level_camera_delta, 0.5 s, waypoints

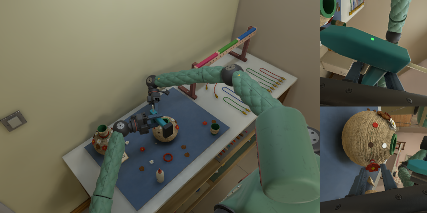R -69 1168 969, 7 46 -89, 33 -85 -41, 31. L -34 1022 810, 96 0 27, -4 -99 14, 45. Base. Camera 2083, -3 75 66, 100 4 0

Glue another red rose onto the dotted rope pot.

R507508488500500500499 L501499500500500500503
